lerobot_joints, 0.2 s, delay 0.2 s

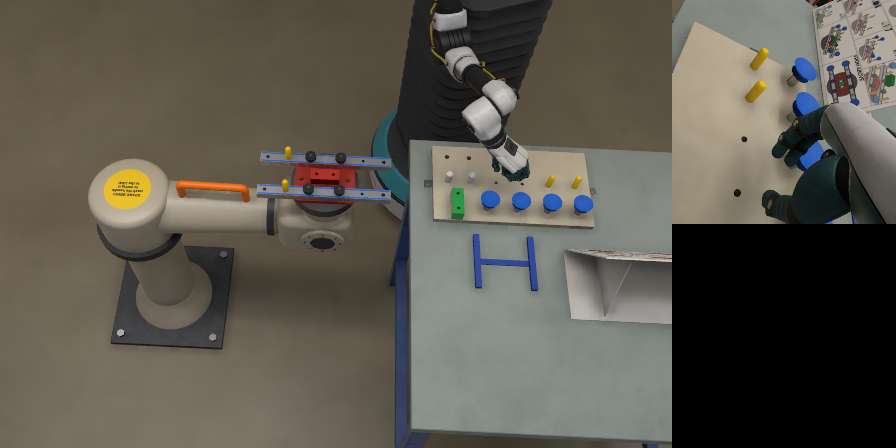R joints 27 2 90 30 -91 -43, 541 -165 944, 0 0 -100, 64 77 0, 31, tips 14 24 124, 24 70 126, 6 70 126, -10 40 66, -22 39 60. Torso joints 441. Base. Camera 1363 -919 2524, -45 16 -88, 30 95 2
{"j1.pos": 27.3, "j2.pos": 2.5, "j3.pos": 90.2, "j4.pos": 30.0, "j5.pos": -91.2, "j6.pos": -43.1, "grip.pos": 32, "thumb_x.pos": 14.5, "thumb_y.pos": 23.9, "thumb_z.pos": 124.2, "index_x.pos": 23.5, "index_y.pos": 70.0, "index_z.pos": 125.8, "middle_x.pos": 6.1, "middle_y.pos": 70.2, "middle_z.pos": 125.5, "ring_x.pos": -9.8, "ring_y.pos": 40.4, "ring_z.pos": 65.7, "little_x.pos": -21.6, "little_y.pos": 38.8, "little_z.pos": 59.6, "t1.pos": 440.8, "forward.pos": 0.0, "left.pos": 0.0, "turn_left.pos": 0.0}

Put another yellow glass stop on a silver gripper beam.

{"j1.pos": 27.3, "j2.pos": 1.6, "j3.pos": 90.3, "j4.pos": 28.9, "j5.pos": -91.4, "j6.pos": -43.1, "grip.pos": 33, "thumb_x.pos": 14.7, "thumb_y.pos": 24.3, "thumb_z.pos": 124.3, "index_x.pos": 23.5, "index_y.pos": 69.2, "index_z.pos": 125.7, "middle_x.pos": 6.0, "middle_y.pos": 69.3, "middle_z.pos": 125.5, "ring_x.pos": -9.8, "ring_y.pos": 40.4, "ring_z.pos": 65.9, "little_x.pos": -20.8, "little_y.pos": 39.3, "little_z.pos": 59.8, "t1.pos": 440.8, "forward.pos": 16.9, "left.pos": 66.4, "turn_left.pos": 0.1}
